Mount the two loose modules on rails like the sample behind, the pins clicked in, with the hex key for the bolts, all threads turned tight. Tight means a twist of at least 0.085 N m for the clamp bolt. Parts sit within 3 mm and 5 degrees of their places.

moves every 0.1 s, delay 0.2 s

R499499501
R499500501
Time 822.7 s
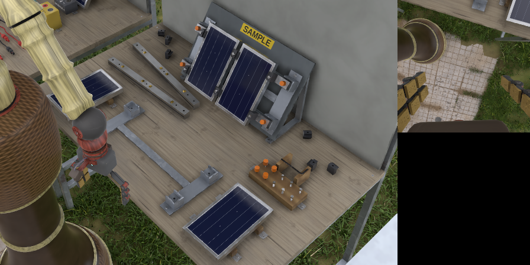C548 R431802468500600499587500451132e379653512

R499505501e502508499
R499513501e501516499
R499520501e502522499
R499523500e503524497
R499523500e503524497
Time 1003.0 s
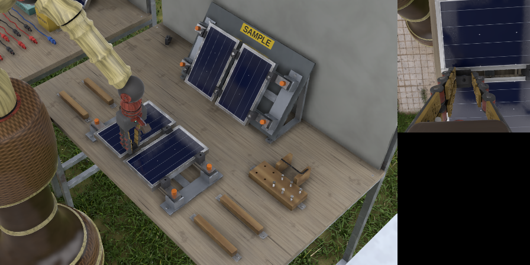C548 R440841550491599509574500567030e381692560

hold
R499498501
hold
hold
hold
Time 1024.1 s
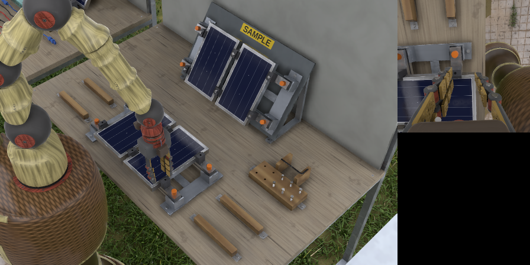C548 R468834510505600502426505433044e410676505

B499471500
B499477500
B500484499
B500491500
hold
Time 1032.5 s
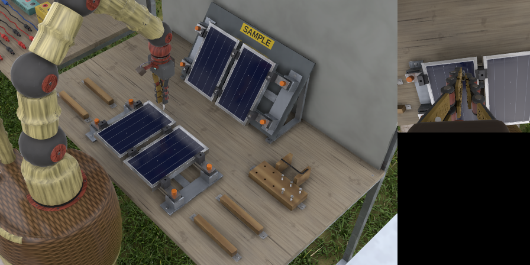C548 R463825594501600499562499422006e421683531

R454499533501501501500
R467507523
R482513512501501501500
R494510504
R499503500
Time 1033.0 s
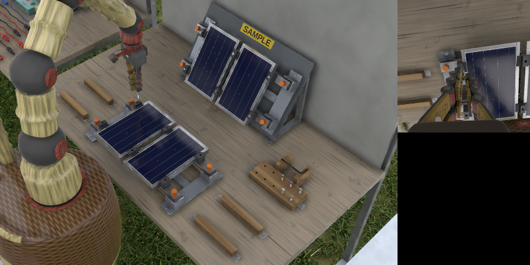C548 R440828610501600499561499421006e412685540

hold
hold
hold
hold
R501499498
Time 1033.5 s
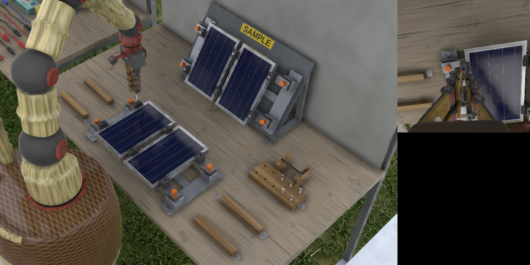C548 R440830611500600500560500420006e412686541

R502499498
hold
hold
hold
R499500498500500499500
R498502498
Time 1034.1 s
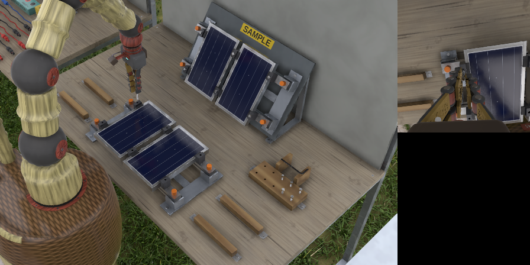C548 R440830611500600500560500420006e412687542

R497503498501500499500
R498503498501500499500
R499504497
R500505498
R500505498
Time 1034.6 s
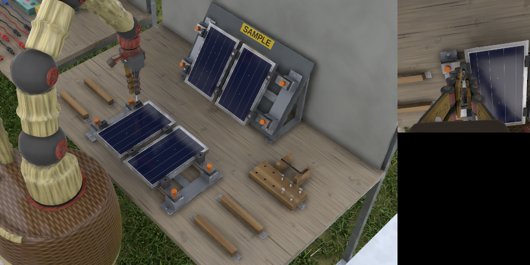C548 R439832610501600501560500420006e411687542

R500504499
hold
hold
hold
R500498498
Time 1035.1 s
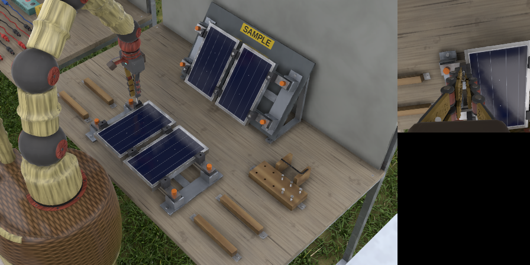C548 R439835610502600501560500420006e412688544

hold
hold
R500498498
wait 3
R500505498
R500511498
R500513498
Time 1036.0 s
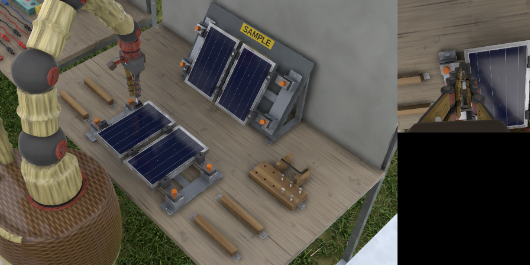C548 R439835610502600501560500420006e412688543

R500511499
R500509498
R500506498
R500504499
R499503499
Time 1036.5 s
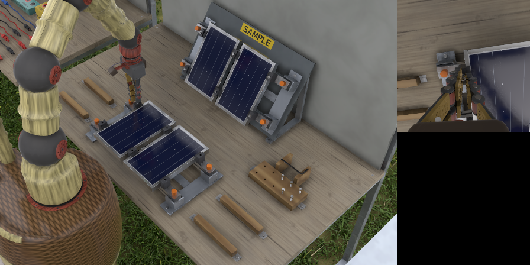C548 R439841610501600501560500420006e413692547

R499502498
hold
R500502498500500500500
hold
hold
R500499498
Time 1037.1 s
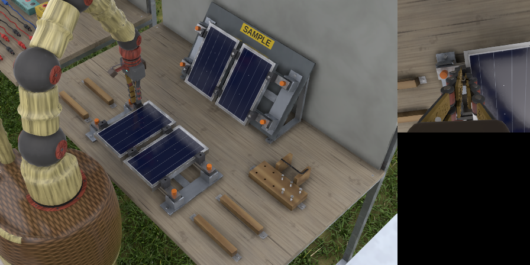C548 R439842610502600501560500420006e414692548

R500496498
hold
R500498499
R500501499
R500503499
hold
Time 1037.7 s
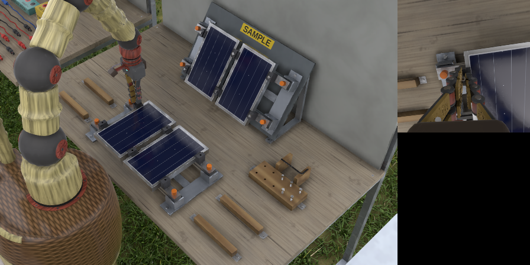C548 R440842610502600501560500420005e413692547

hold
R500499498
R500496498
R499496497
R499497496
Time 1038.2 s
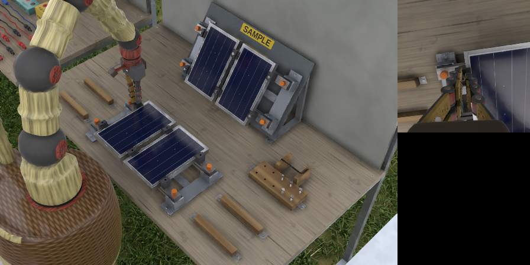C548 R440842610502600501560500420005e414693548

R499501496
R500503497
R500502498
hold
hold
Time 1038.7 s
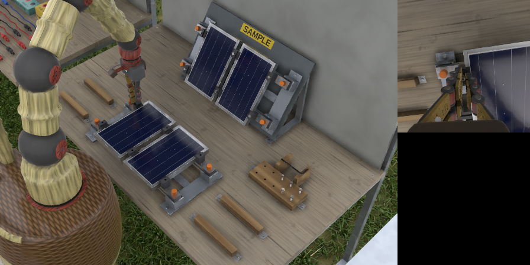C548 R439842610502600501560500420005e414692547

R500499499
R500496499
R499496500
R499497500
R499501500
R500503499
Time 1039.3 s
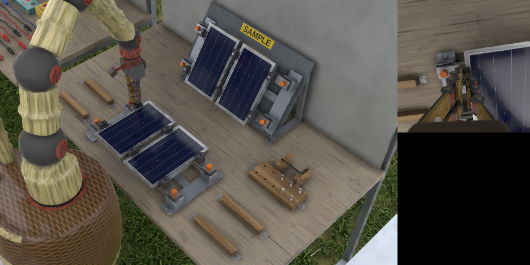C548 R439842610502600501560500420005e413692547

R500502499
hold
hold
hold
hold
R500498499500500500516
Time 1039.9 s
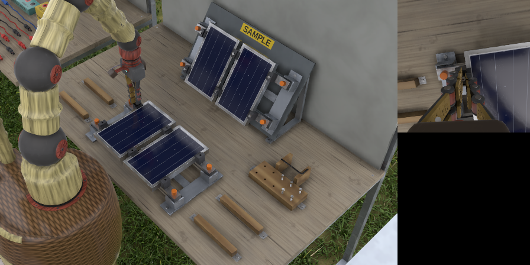C548 R439844610502600501560500420005e414693548

hold
hold
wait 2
R499498499
hold
hold
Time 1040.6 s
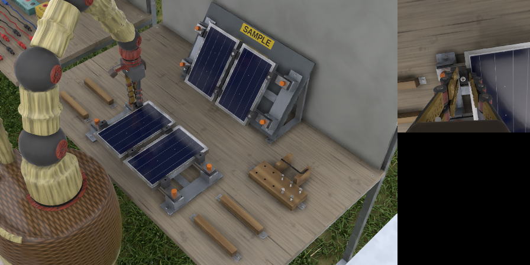C548 R439843611502600501560499420022e414693548

R501492497
R503480497
R514474490
R532479479500499500500
R545489470
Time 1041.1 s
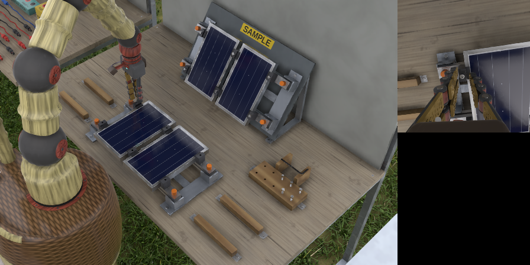C548 R440838610502600501560500420022e413691546

R552495468500499500500
R553499467500499500500
R553499467500499500500
R552499467
R552499467499499499500
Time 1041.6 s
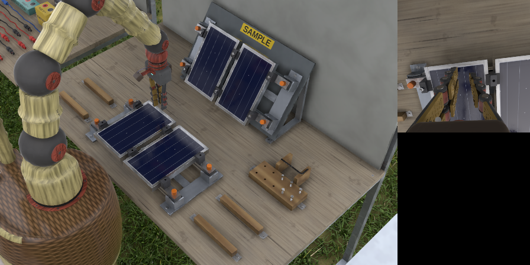C548 R466835594501600501562501421022e423688536

R553499466499499499500
R553499466
R553500466500499499500
R553500466
R553500466499499499500
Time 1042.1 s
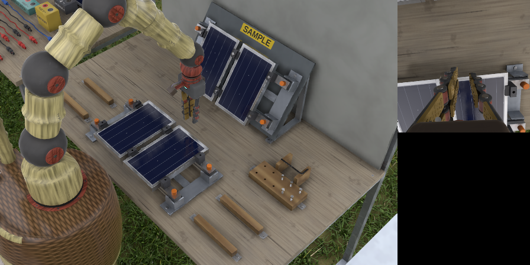C548 R495835577500600501563501422022e437690529

R554499467499498499500
R553499467
R553499467
R553500467500499500500
R553500467
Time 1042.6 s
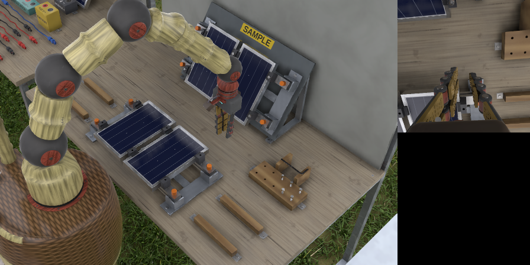C548 R521835561500600501565501424022e452696522

R553500467499499499500
R552499467
R551500468500499499500
R550502469500499499500
R542511473
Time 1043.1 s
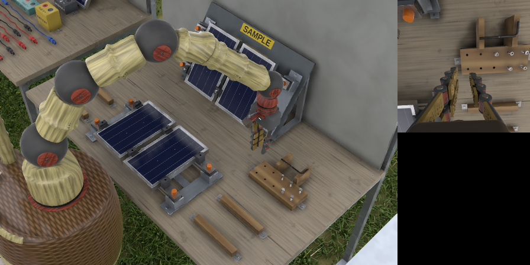C548 R550835543499600500566501425022e469706514

R531522481499499499500
R517529489
R506527496
R500518500500500498500
R498507501
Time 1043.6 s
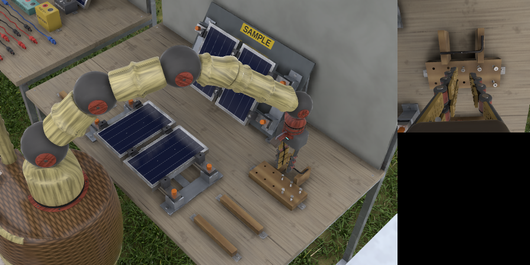C548 R571846530498600500567501426022e483722509

hold
hold
hold
hold
hold
R497498501
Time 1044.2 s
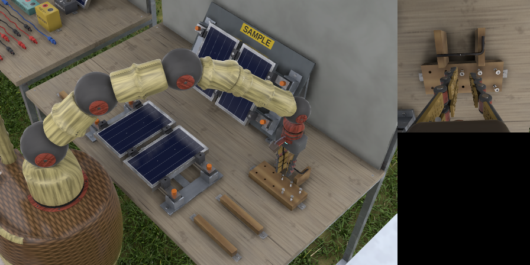C548 R571850530500600500567500426022e484724509

R497498502
hold
hold
hold
R497506499
R497514499
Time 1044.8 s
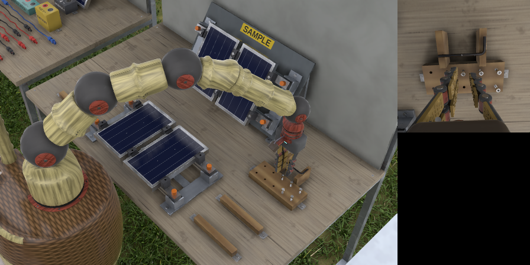C548 R571850530500600500567500426022e484724510

R497516500
R499510500
R498504500
hold
hold
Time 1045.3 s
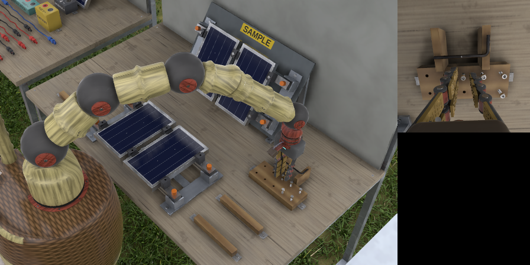C548 R571856530500600500567500426022e485728510

R499497500500500500478
R499498500
hold
hold
hold
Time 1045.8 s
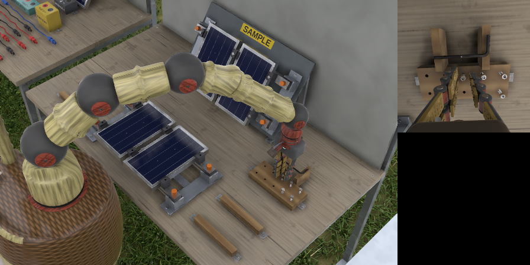C548 R571856530500600500567500426022e485728510

hold
hold
hold
hold
hold
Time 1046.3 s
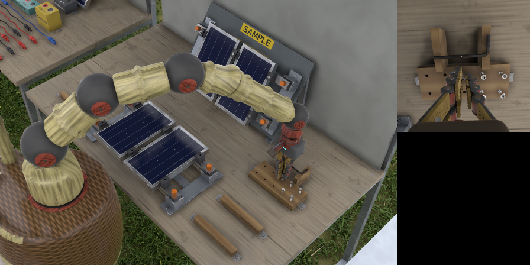C548 R570856530500600500567500426006e485728510

hold
hold
R498484500
R498468500
R499449501
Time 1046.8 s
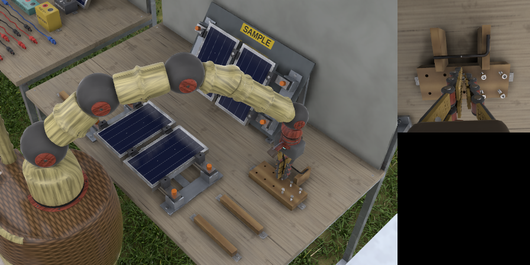C548 R570856530499600500567500426004e485728510

R494442501
R479445506
R462457513
R447475518500499500500
R440489520
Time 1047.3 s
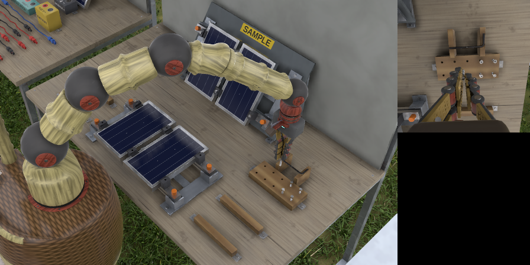C548 R565830532500600501567500426004e477712509

R436498521500499501500
R437498521
R437498520500498502500
R437497520
R437497520500499501500
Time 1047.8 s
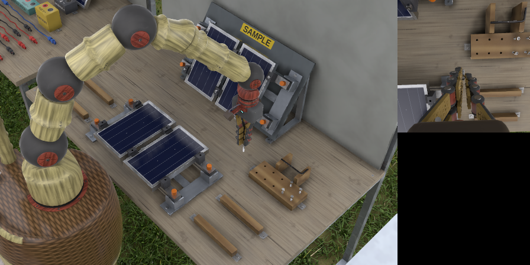C548 R536826542501600500568499427004e456694512

R437498521500499501500
R437498521500499501500
R437498521500499501500
R437497520
R437498520500499501500
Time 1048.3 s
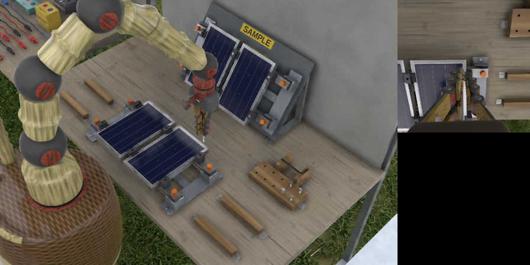C548 R502826553501600500570499428004e437684515

R438498520501498501500
R438498520
R438498520501499502500
R438498520500499502500
R438498520500498501500
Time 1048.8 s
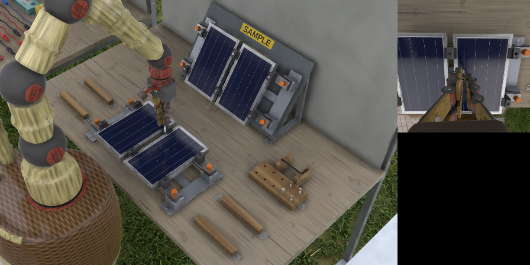C548 R468825564501600500572499430004e418678515

R438498520
R438497520501499502500
R438497520501499502500
R440498520
R444500518501499502500
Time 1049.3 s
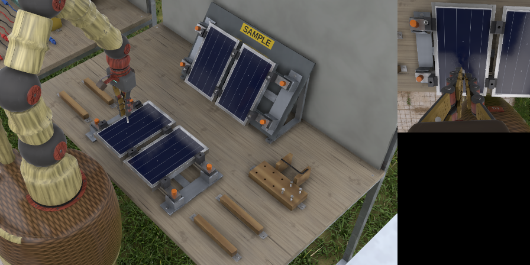C548 R435825575502600499573498432004e404675516

R459507512
R477514507
R491511502
hold
R500498499500500500500
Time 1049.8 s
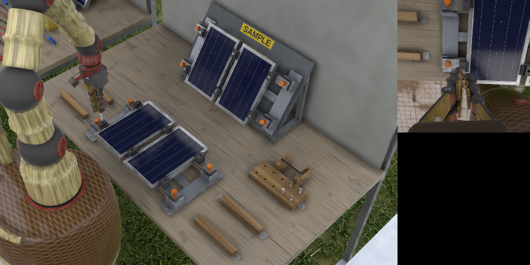C548 R409829583500600500574500433004e397676521

hold
hold
hold
hold
R501498498
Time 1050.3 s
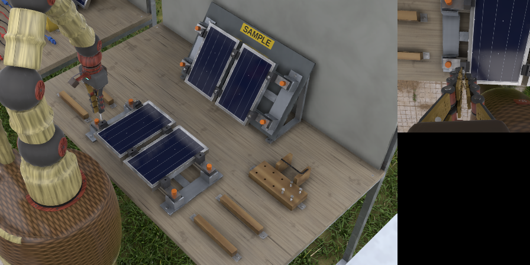C548 R409829584500600500574500433004e397677522

R502498498
hold
hold
hold
R499501499
R499503499
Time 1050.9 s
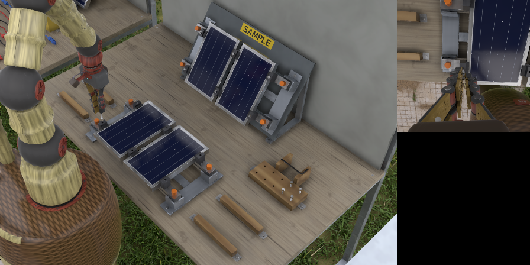C548 R410829584500600500574500433004e397677522

R499504499
R499504499
R499505499
R500505499
R500505498
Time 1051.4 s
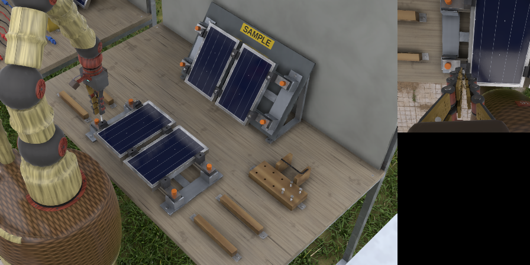C548 R409832584500600500574500433004e397678524

R500504498
R500502498
hold
hold
hold
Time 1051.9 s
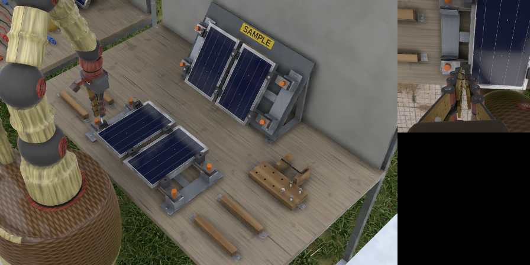C548 R409835584500600500574500433004e398679526

hold
hold
R500498498
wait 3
R500505498
R500511498
R500514498
R501512497
R501508497
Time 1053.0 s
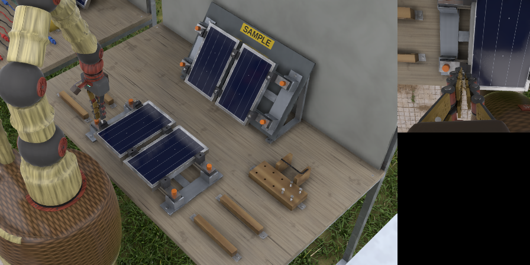C548 R409837584500600500574500433004e398681528

R500505498
R500504498
R500504499
hold
R500499498
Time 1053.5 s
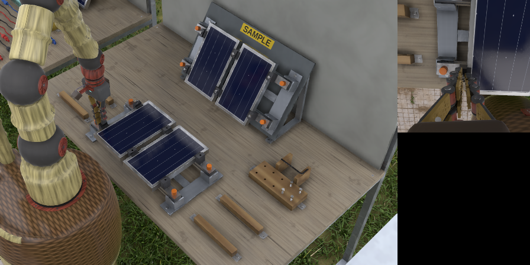C548 R410843583500600500574500433004e399683532

hold
hold
R500499498500500501516
hold
hold
hold
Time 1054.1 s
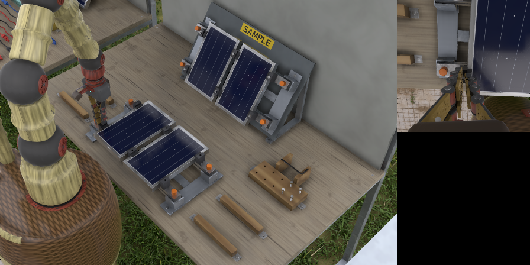C548 R410843583499600500574500433004e399684532

hold
hold
R499500499
hold
R501492498
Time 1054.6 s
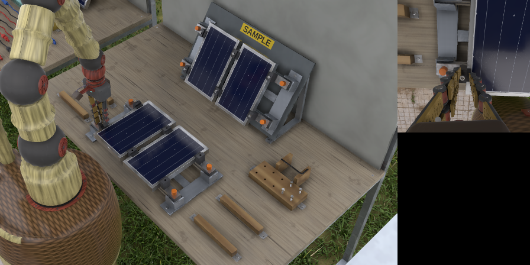C548 R410843583499600500574501433021e399683532

R503480497
R516475492
R536480483
R551489476500501500500
R558496475
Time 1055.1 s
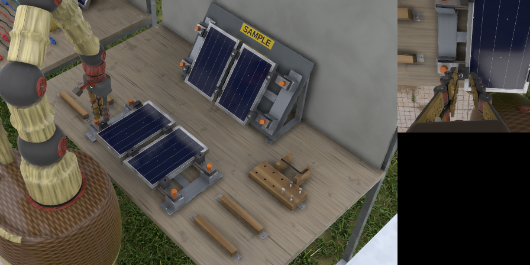C548 R413837582499600500574501433022e400680527

R559499475500501499500
R559499474
R558499473499501498500
R558499473499501498500
R559499473500501499500
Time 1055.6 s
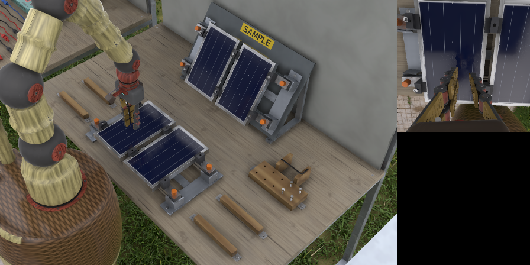C548 R443835569498600501573502432022e411679520

R560499474500502499500
R559500474
R559500474499501498500
R559500474
R559499473499501498500
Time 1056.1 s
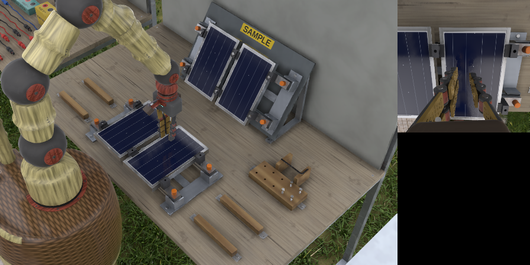C548 R475835556498600501571502430022e427682516

R559499473
R559500474499501499500
R559500474500501499500
R559500474500501499500
R559499474499501498500
